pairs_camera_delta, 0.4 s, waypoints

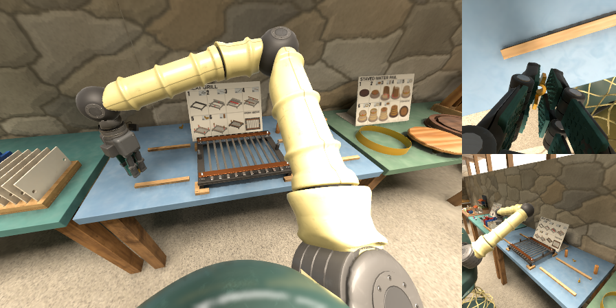R -331 51 538, 0 76 65, 92 26 -30, 11. Base. Head -31 41. Camera 521, 0 -76 -65

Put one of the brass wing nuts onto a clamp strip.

position x=+76 y=-7 z=+9 rotation rx=+0.1 ry=-22.3 rz=-19.4 grip=-11 | base forward=+0 left=+0 turn_left=+0.0
